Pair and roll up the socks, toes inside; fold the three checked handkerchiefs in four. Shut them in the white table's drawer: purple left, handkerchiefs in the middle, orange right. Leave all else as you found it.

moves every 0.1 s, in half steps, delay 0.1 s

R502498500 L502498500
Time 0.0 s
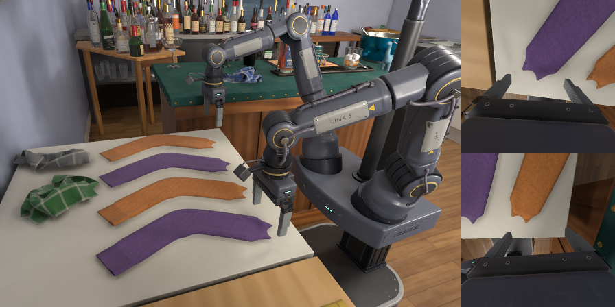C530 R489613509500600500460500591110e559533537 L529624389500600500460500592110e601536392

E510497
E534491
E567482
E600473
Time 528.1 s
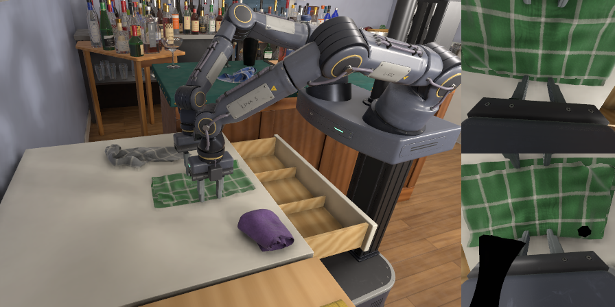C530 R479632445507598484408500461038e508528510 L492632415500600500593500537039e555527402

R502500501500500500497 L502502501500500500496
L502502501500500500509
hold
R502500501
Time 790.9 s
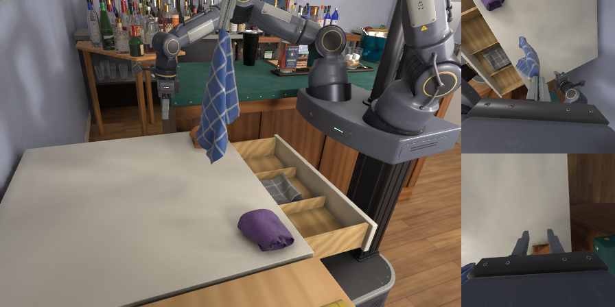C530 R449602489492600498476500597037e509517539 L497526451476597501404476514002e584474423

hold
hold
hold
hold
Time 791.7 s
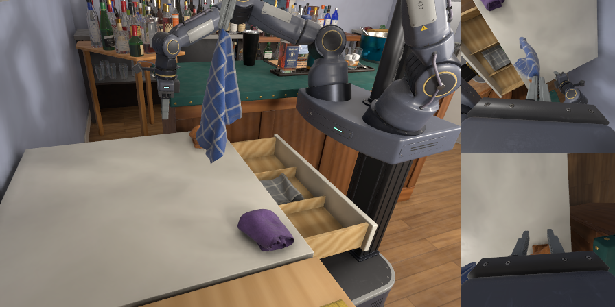C530 R449602489492600498476500597037e509517539 L497526451476597501404476514002e584474423

hold
hold
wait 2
L497502501499500502500
L488508504
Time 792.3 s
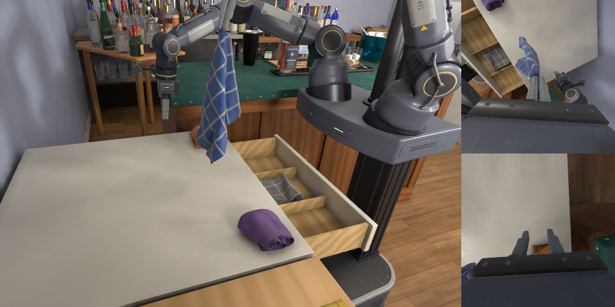C530 R449602489492600498476500597037e509517539 L496526451476597501404476515002e584474423

R503498499 L476514506499502504500
L473520505500502506500
L472526500500502506500
L476528495500504504500
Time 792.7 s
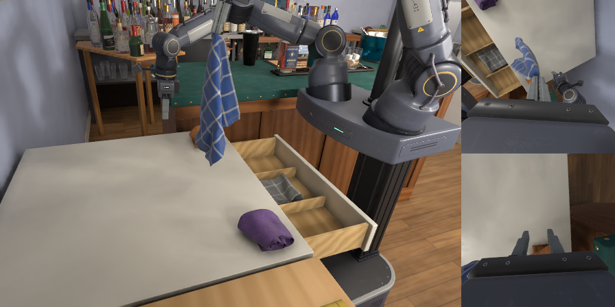C530 R449602489492600498476500597037e509517539 L491530453473596500405473516002e580476424

L478534490499504504500
L482540485
L490546475496502500500
L496548464496502499500e486516480
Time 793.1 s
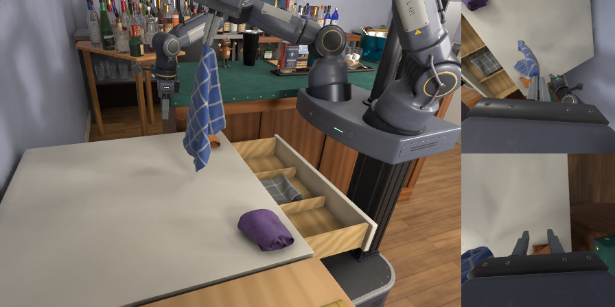C530 R449602489492600498476500597037e509517539 L486537451471596500406472518002e577479424

L502546460496502499500e490514475
L506548457
L507546458498502499500
L506546455497502497500
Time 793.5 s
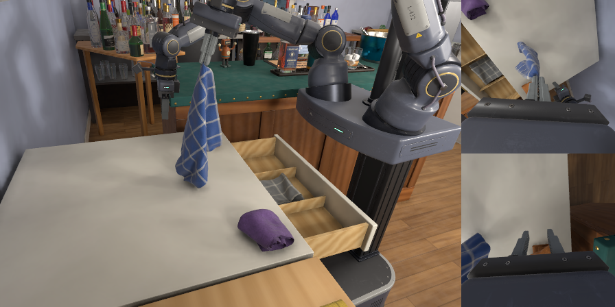C530 R449602489492600498476500597037e509517539 L486549442472596498406473520002e576481418

L506546457497502497500
L503546458496502499500
L503546458496504499500
L501546458496506499500
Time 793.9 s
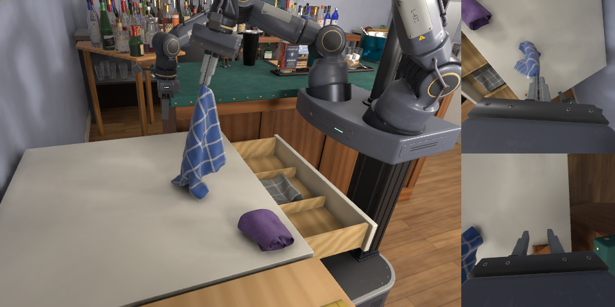C530 R449602489492600498476500597037e509517539 L486558434474597496406476522002e575483415

L501546458496508499500
L502546456496508499500
L502544456496508499500
L500544455496508499500
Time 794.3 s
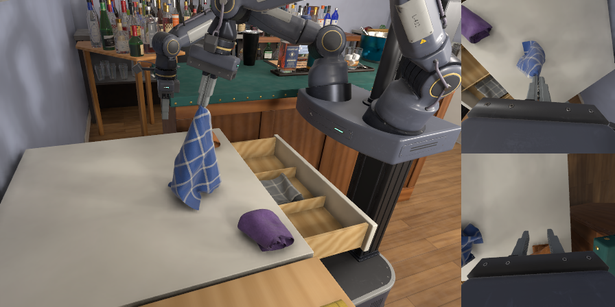C530 R449602489492600498476500597037e509517539 L486570423475597495407478529002e573487410

L500546455496508499500
L502544456496508499500
L502544456496510499500
L502544456496510499500
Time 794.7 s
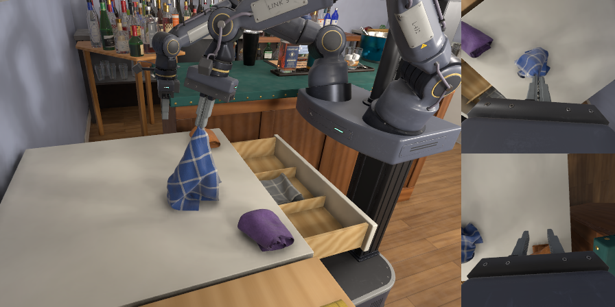C530 R449602489492600498476500597037e509517539 L485580414476597494409480535002e571492406

L500546455496508499500
L499544457496510500500e488532474
L501544458494518500500e489534472
L502538462493524497500e490534475
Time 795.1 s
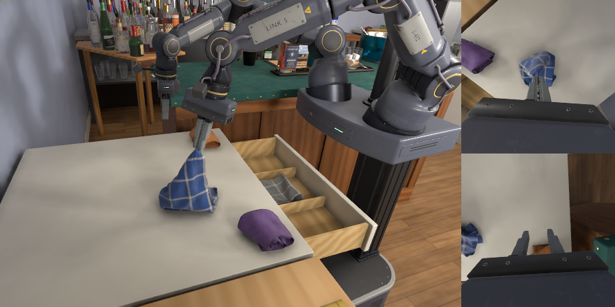C530 R449602489492600498476500597037e509517539 L485590404477597492411482543002e569498401

L501538464493530497500
L501538464493532497500
L501538464493532497500
L502538462491532496500
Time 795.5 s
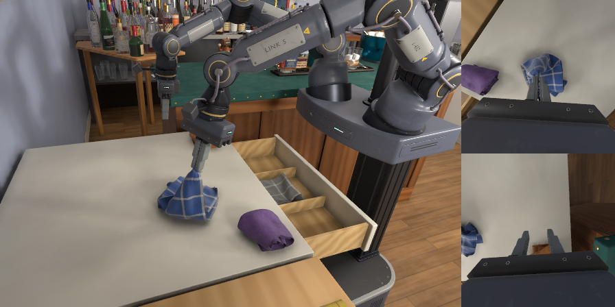C530 R449602488492600498476500597037e509517539 L485597398478597492421486560002e567503397

L502538462490532498500
L501538464490534498500
L500538461491534496500
L499538463491534496500
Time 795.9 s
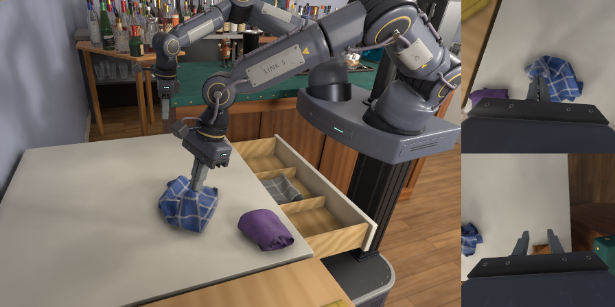C530 R449602488492600498476500597037e509517539 L484607389478597491440494580002e566512391

L502538462491534496500
L502536467493532497500
L502530473494528498500
L502518479494520500500
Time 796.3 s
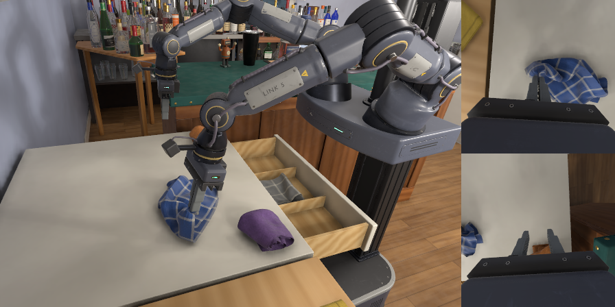C530 R449602488492600498476500597037e509517539 L484615382478597491459500591002e566519388

L501508492
hold
L502498501500500500500
hold
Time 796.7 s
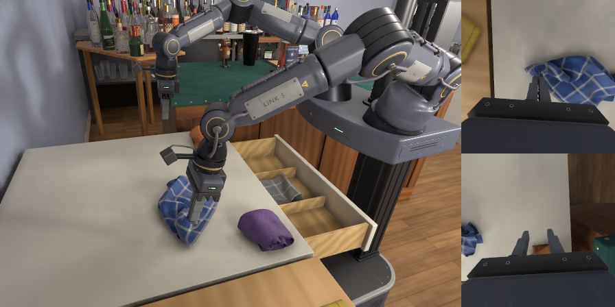C530 R449602488492600498476500597037e509517539 L484617379478597490468502595002e565521387

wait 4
L501498503
hold
L502498501
hold
hold
R513500483500504500500 L502498501502504501500
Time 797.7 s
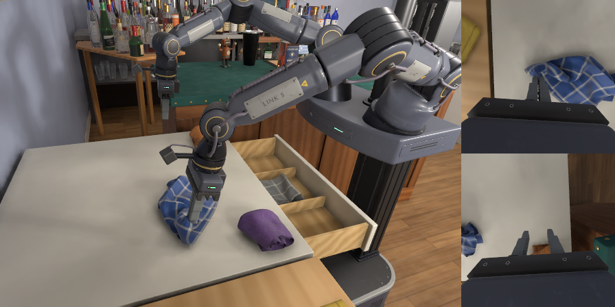C530 R449602488492600498476500597037e509517539 L484617379478597490467502595002e565521387

R522504464500508500497 L502498501503506499500
R535506443500512500500 L503498499503510497500
R542510430500514500500 L503498499505512498500
R546510425500514500500 L502498501505514498500
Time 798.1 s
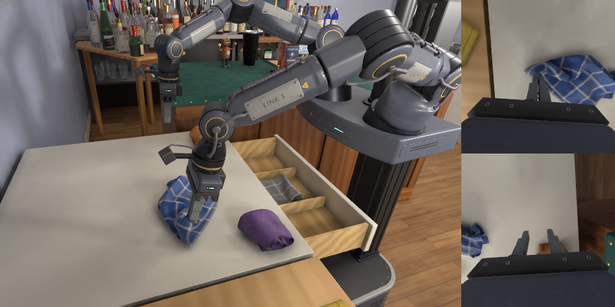C530 R454604480492600498482500598037e509516532 L484617379479597493473501596002e566523386

R546512423500514500500e498508450 L502498501505514498500
R546512425500516500495e497514447 L504500501506514496500
R546514423499516497492 L502498501506514496500
R545514427499516497500 L502498501506514496500
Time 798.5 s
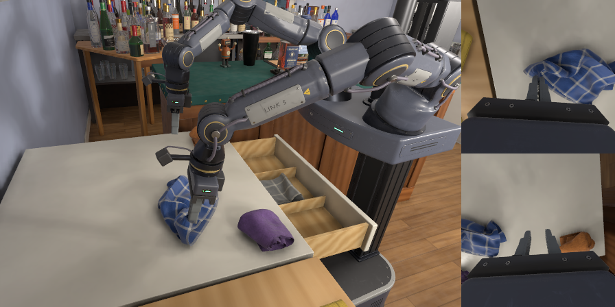C530 R463607463492600500494500600026e509517521 L484617379481598500483497598002e566526384

R545512427500516500497 L502498501505514498500
R544514429500516500500 L502498501505514498500
R541514432500516500500 L504498501505514498500
R539516436498516499500 L503500503505514498500
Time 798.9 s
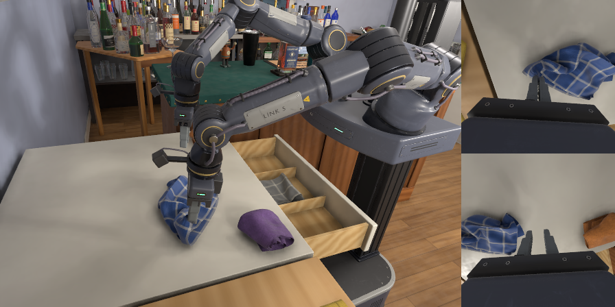C530 R472610447493600501506500600023e511519508 L484617379483598506493493600002e566529384

R537514441498514499496e508524452 L502498501505514498500
R537514443500512500500e510526452 L501498503505516498500
R537514443500512500500 L501498503505516498500
R537514441498512499500 L501498503505514498500
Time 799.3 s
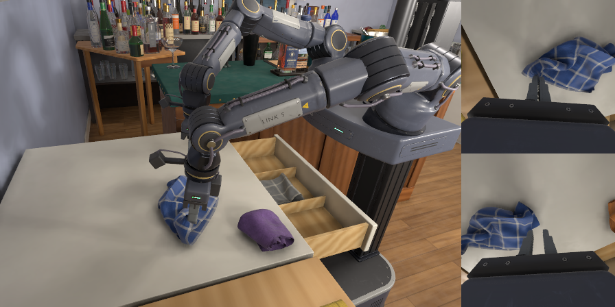C530 R479613436493600501515500599019e513522500 L484617379486598511503490599002e566532384

R538516444499514497496 L502498501505514498500
R538518444501514498500 L501498503505516498500
R535516447500514500500 L501498503505516498500
R529514458498512499500 L503498503503512497500
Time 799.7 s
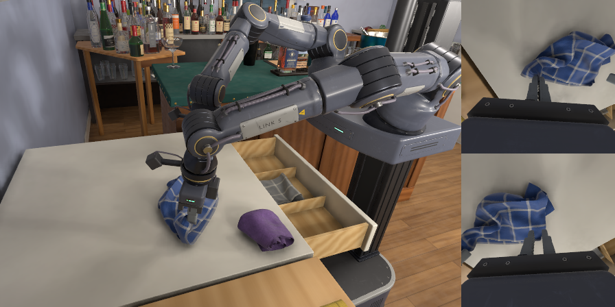C530 R488617421495600502526499596015e518528486 L484617379489598517515485598002e563537385

R520510471498508499500 L504498501503510499500
R509504486
hold
hold
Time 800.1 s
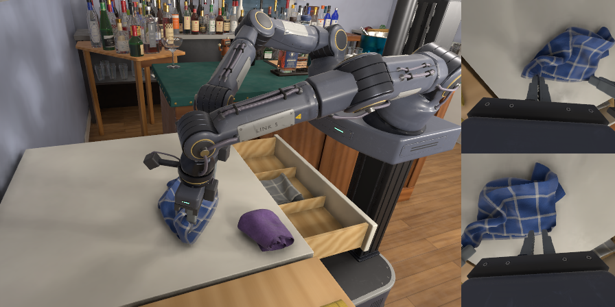C530 R491619416495600502531500595015e520530482 L484617379491598519521483596002e563539386

hold
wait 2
R500498506 L502498505
hold
hold
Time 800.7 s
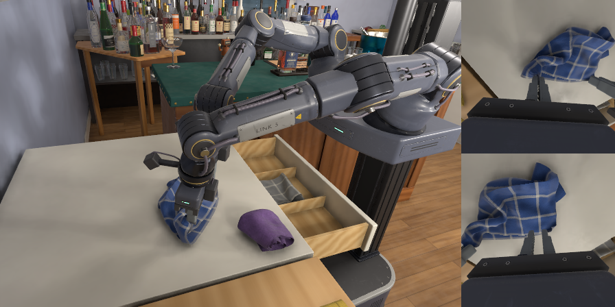C530 R491619416495600502531500595015e520530483 L484617379491598519520483596002e563538386

hold
R501510503
R501524503
R501536503
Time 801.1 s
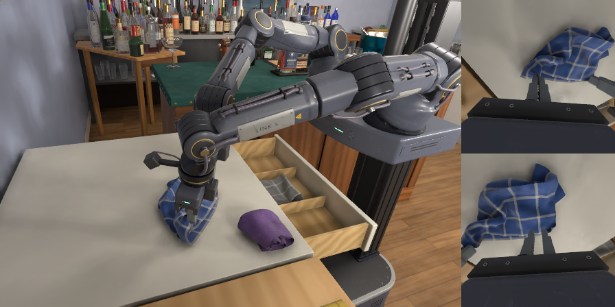C530 R491620416495600502531500595015e520530483 L484617379491598519520483596002e563538386

R501542503
R503536503e498536495
R504528501
R501516503
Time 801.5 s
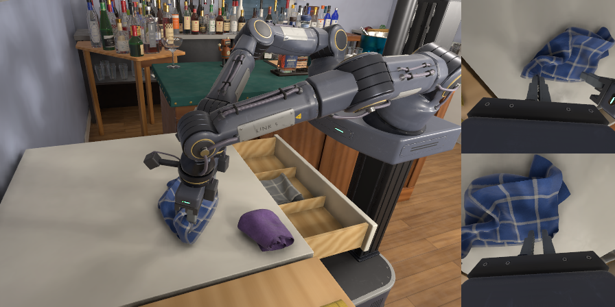C530 R491629416496600502531500595015e520538482 L484617379491598519520483596002e563539386

R499508502
R501504503499500502497
R501500503500500500509
R501498503500500500500
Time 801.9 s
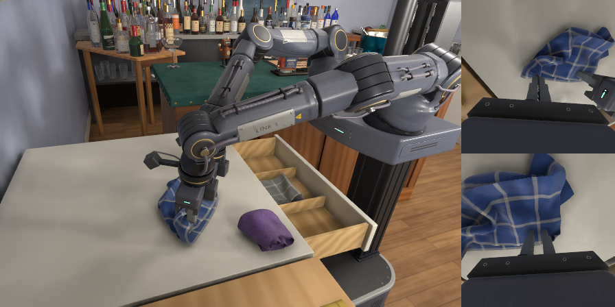C530 R491631416495600502531500595015e520538481 L484617379491598519520483596002e563538386

hold
hold
hold
hold
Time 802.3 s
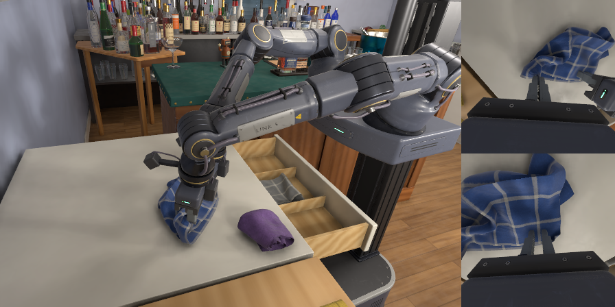C530 R491631416495600502531500595014e520538481 L484617379491598519520483596002e563538386

hold
R505498504500500500504
R507498505500500500509
R508498507
R509498510500500500507
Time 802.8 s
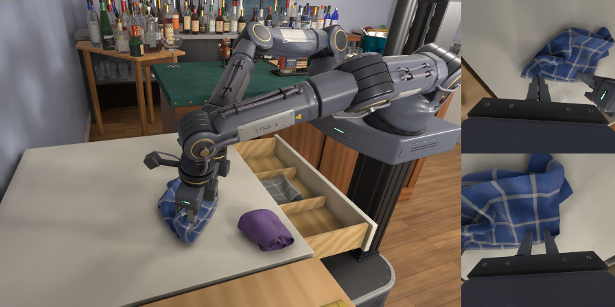C530 R492631417495600502531500595023e520537482 L484617379491598519520483596002e563538386

R511498511
R511498511500500500505
R511500511
R509498510500500500503
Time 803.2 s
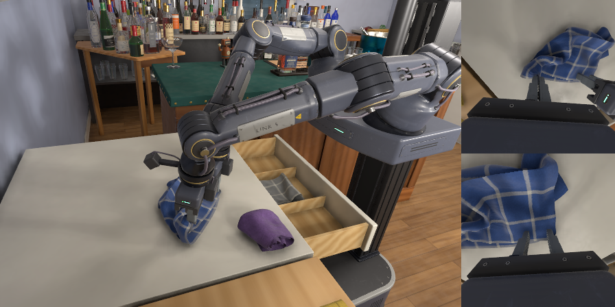C530 R494632419495600502531500595035e519535483 L484617379491598519520483596002e563538386

R508498507
R507498505
hold
hold
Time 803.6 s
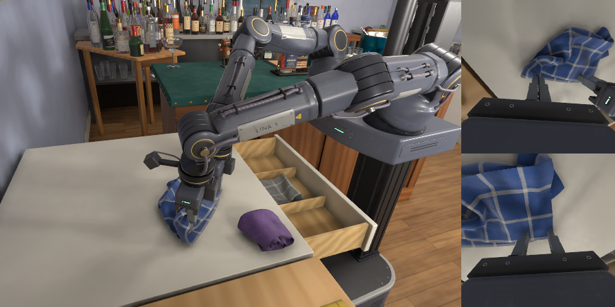C530 R495631420495600502531500595038e519534484 L484617379491598519520483596002e563538386

hold
R503502503497500501500
R503504503495500502500
hold
R501502503
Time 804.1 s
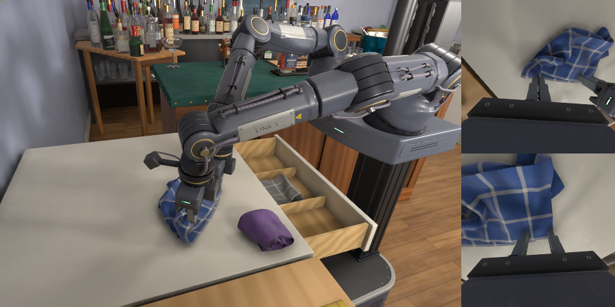C530 R495632420494600500531502595038e518533485 L484617379491598519520483596002e563538386

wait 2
R501502503500500500490
R501502503500500500490
R501502503500500500490
R501502503500500500490
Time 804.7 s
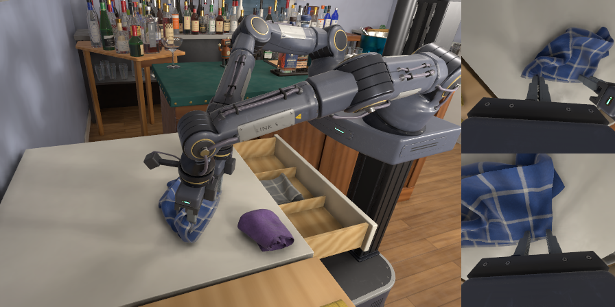C530 R495632420494600500531502595028e518534485 L484617379491598519520483596002e563539386

R501502503500500500503
hold
hold
hold
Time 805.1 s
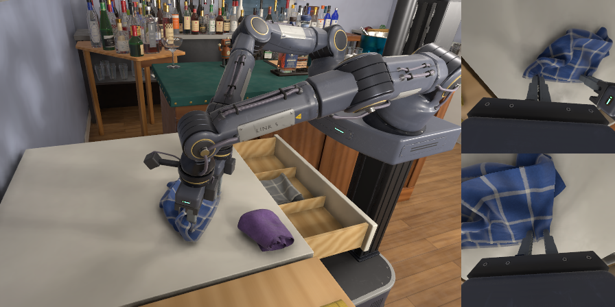C530 R495632420495600500531502595025e518534485 L484617379491598519520483596002e563539386

hold
hold
R501502503500500500492
hold
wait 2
